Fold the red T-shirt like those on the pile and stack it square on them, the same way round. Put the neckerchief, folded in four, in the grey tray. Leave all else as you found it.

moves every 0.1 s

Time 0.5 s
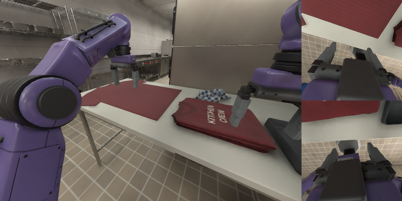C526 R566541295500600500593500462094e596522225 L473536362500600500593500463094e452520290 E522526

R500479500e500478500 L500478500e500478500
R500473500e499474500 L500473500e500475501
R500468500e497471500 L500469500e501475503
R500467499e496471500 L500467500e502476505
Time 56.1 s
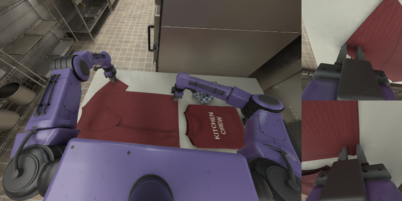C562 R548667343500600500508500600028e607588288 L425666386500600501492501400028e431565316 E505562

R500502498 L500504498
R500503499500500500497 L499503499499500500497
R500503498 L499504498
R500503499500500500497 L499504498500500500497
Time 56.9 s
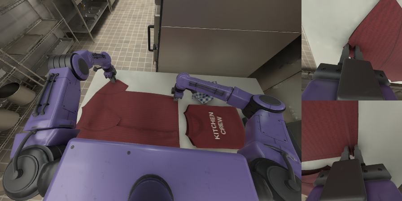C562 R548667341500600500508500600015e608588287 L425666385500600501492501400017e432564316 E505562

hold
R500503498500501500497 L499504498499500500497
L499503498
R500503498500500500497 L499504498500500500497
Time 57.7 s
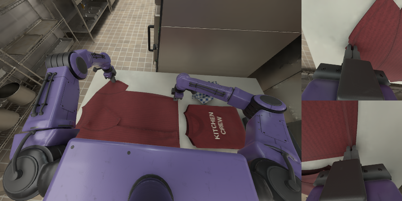C562 R548666340500600500508500600006e608588287 L425666384500600501492501400007e431562316 E505562

R500503498500500500500 L500504498
L500504497
R500503498500500500508
L499504497
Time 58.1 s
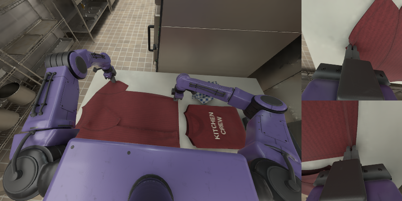C562 R548666340500600501508499600006e609587287 L425666383501600500492501400004e431562316 E505562

L499503498500500501508
R500503499
L499504500499500500508
L499504500499500500500
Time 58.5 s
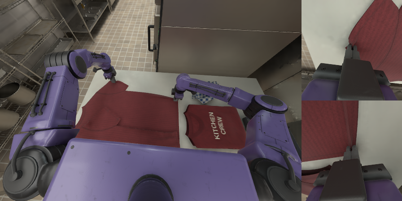C562 R548666340500600501508499600006e609587287 L425666383500600500491500400005e431561316 E505562

hold
hold
hold
R500501499501500500504 L499496498501500500504
R500498498502500500500 L499488496502500500500
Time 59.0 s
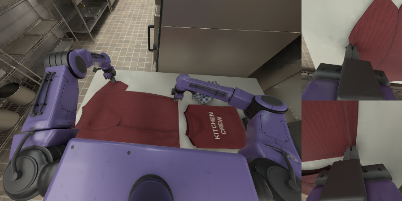C562 R548666339500600501508499600005e609587287 L425666383500600500491500400004e431561316 E505562

R500495496504500500500 L499477493504500500500
R500491495506500500500 L499468490506500500500
R500489494507500500500 L499464486507499500500
R499488493507500499500 L499464484507499500500
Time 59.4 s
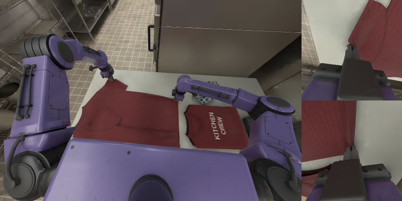C562 R548663337500600508508492599005e612586284 L425655379500600508492508401004e430547312 E505562

R499490493506500499500 L498467482506500499500
R499490494506500499500 L498470482506500499500
R500491494507500500500 L498472479506500499500
R500491493507500500500 L498472476507500500500
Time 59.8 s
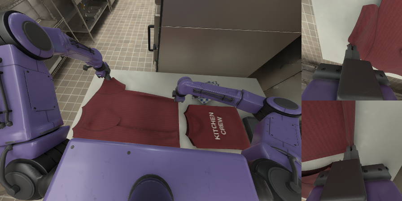C562 R548660335501599515508485598005e615584282 L424645372501599516492516402004e428532305 E505562

R499492491507500500500 L498473472507500500500
R499493491507500499500 L498474470506500500500
R499494491507500499500 L498479469506500499500
R500495491506500499500 L497483469506500499500
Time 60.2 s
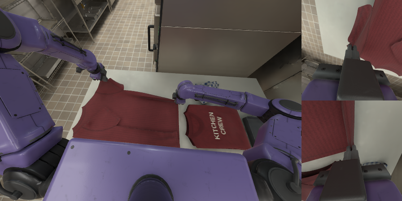C562 R548658332502597524508476597005e617583280 L423636362502597524492524403004e426520296 E505562

R500496491506500499500 L497486468506500499500
R499497491506500499500e506504492 L497488467506500500500
R499498490507500499500 L498489465506500500500
R499498490507500500500 L497491465506500500500
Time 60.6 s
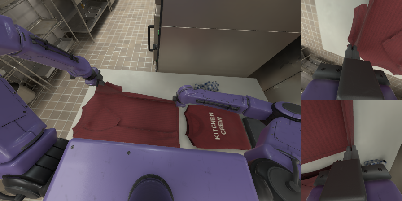C562 R548657329503595530508470595005e619584277 L422632352502595531492531405004e424512286 E505562

R499498490506500500500 L498493466505500499500
R500498491505500500500 L497495468505500499500
R499499493504500499500 L498497474504500499500
R500500495503500499500 L499498480503500500500
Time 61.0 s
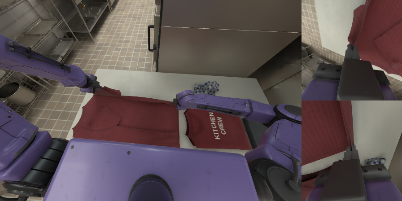C562 R547656326503593536508463593005e621584275 L421630340503593537493537407004e421507277 E505562

R500500497502500500500 L499499489502500500504
hold
L500500499500500500500
hold
hold
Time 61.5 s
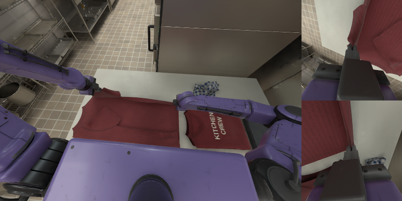C562 R547656325503593538508462592005e621584274 L421630338503593538493538408004e420506275 E505562

hold
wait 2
L500500501
R500500502 L500500502 B498500500
R500500503 L500500504 B497500500
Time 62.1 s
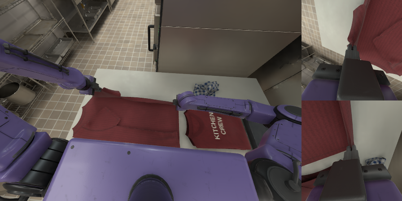C562 R547656326503593537508463592005e621584274 L421630338503593538493538408004e420507275 E505562

R500500505 L500500505 B495500500
R501499506 L500500506 B494500500
R501500509 L501500508 B492500500
R501500510 L501500510 B490500500
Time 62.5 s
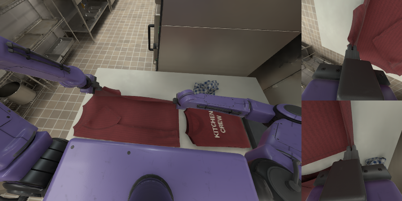C562 R548656328503593537508463592005e621584275 L421630341503593538493538408004e421507277 E505562

R501500512 L501499512 B489500500
R501499513 L501500512 B488500500
R501499514 L501499514 B487500500
R502500516 L502500516 B485500500
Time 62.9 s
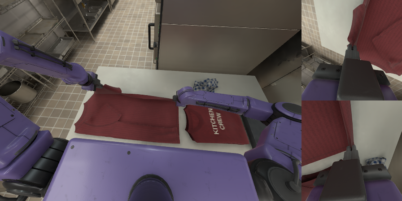C562 R548656333503593537508463592005e619584277 L422630345503593538493538408004e421508279 E505562

R502500517 L502499517 B484500499
R502499518e495502505 L502500517 B484500499
R502499518e495502505 L502499519 B484500500
R502500519e494502506 L502500520 B483500500
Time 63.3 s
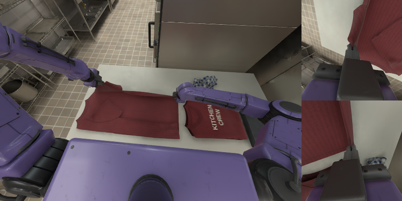C562 R549656339503593537508463592005e618584279 L422630352503593538492538408004e422510283 E505562

R502500520e494502506 L502500521 B482500500
R501499520 L501500519 B482500500
R501499519 L502499519 B482500500
R502500520 L502499519 B482500500
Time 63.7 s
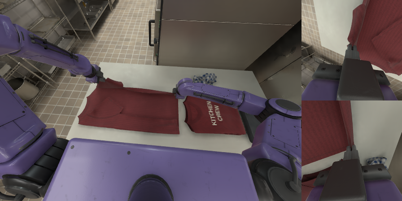C562 R549656346503593537508463592005e616584282 L423630359503593538492538408004e423513287 E505562

R502500520 L502500520 B483500500
R502500520 L502500520 B483500500
R502500519 L502500519e505507510 B484500500
R502500518 L501500518e505507510 B484500500
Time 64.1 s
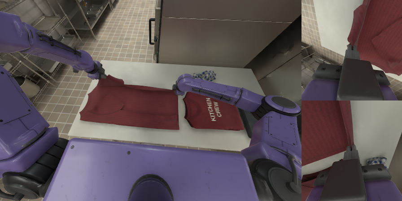C562 R550656353503593537508462592005e613584284 L424630365503593538493538408004e424515290 E505562

R502499516 L501499516 B485500500
R501500515 L501500516 B486500500
R501500514 L502499515 B487500500
R501500513 L501500513 B489500500
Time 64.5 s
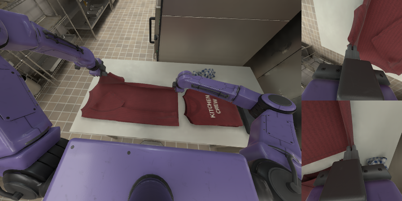C562 R550656358503593537508462592005e611584286 L424630371503593538492538408004e425518293 E505562

R501500512e496502503 L501500512 B490500500
R501499510e495505503 L501500510 B492500500
R501500509e496505502 L501500508 B493500500
R501500506e497501502 L501500507 B494500500
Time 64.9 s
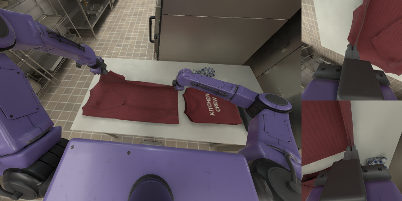C562 R550656362503593537508462592005e610585287 L425630374503593538493538408004e425519295 E505562

R501500505 L500500505 B496500500
L500500503 B498500500
R500500502
hold
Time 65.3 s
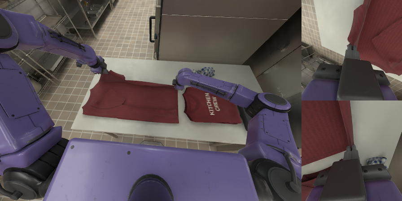C562 R551656363503593538508462592005e609585287 L425630375503593538493538408004e425520295 E505562

hold
hold
hold
hold
hold
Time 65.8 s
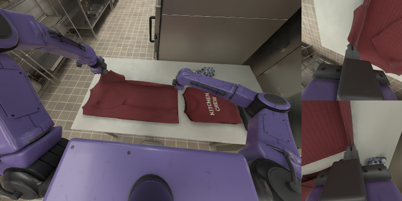C562 R551656363503593538508462592005e609585287 L425630375503593538493538408004e425520295 E505562

hold
hold
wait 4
R500500498501500500500 L500500493501500500500
R499500497503500500500 L499500486503500500500
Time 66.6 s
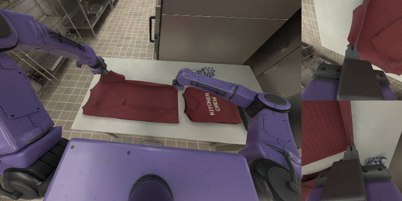C562 R551657363503593538508462592005e609585287 L425630375503592538493538408004e425520295 E505562

R499500494504500499500 L498501477504500500500
R499500492506500499500 L497503471505500499500
R500500492506500499504 L497505468506500499500
R499501492506500500500 L497507468506500499500
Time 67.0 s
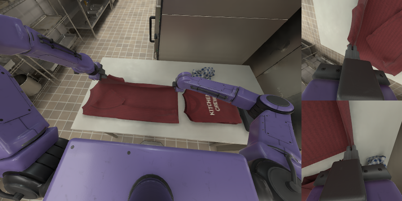C562 R550657360504590544507456589005e611585285 L424632365504590544493544411004e422516290 E505562

R499501493506500499500 L497508469506500500500
R499502493507500499500 L498510470506500500500
R500503493507500499500 L498511471506500500500
R499504492506500500500 L498513472506500500500
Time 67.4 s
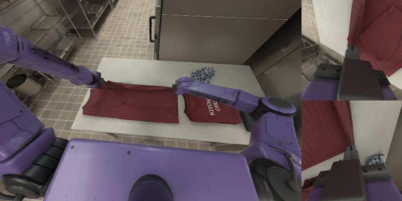C562 R550657358504586551507449586005e613586283 L423635354504586551493551414004e419514286 E505562

R499505492506500500500 L497516473506500499500
R499506493506500500500 L497520474506500499500
R500507494506500499500 L498523475506500499500e479515505
R500508494506500499500 L498525476506500500500e480518508
